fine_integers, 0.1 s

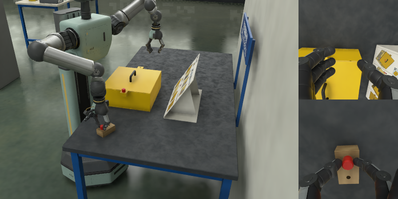R 511 -391 54, 1 -1 -100, -100 6 -1, 19, tips 0 -21 145, 23 101 131, 0 16 147, -23 103 129. L 385 300 243, 1 -1 -100, 95 32 0, 41, tips 0 26 145, 23 -33 146, 0 -32 147, -23 -33 147. Base. Camera 1414 -1260 912, -49 72 -49, 82 57 1
51111,-39066,5375,-21459,22876,-192,1929,0,-2057,14514,2303,10079,13087,0,1642,14724,-2303,10278,12890,38461,29969,24346,18188,25481,-57,4082,0,2626,14458,2303,-3273,14636,0,-3225,14675,-2303,-3252,14659,0,0,0

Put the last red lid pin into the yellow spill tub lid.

51105,-39061,5365,-21458,22874,-189,278,0,-1148,14219,2303,10029,13137,0,554,14271,-2303,9878,13240,38463,29952,24351,18181,25470,-73,4118,0,2642,14453,2303,-3284,14629,0,-3252,14676,-2303,-3289,14665,4,-3,3
